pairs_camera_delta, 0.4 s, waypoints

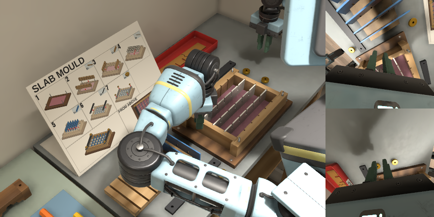R 359 -219 1457, 3 72 69, 74 46 -50, 17. L 105 39 1184, 2 71 70, -10 -70 71, 18. Base. Camera 971, -2 -71 -70

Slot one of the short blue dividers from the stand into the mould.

R: position x=+0 y=+0 z=+0 | L: position x=-70 y=+49 z=-46 rotation rx=+0.3 ry=+17.7 rz=+16.5 | base forward=+0 left=+0 turn_left=+0.0
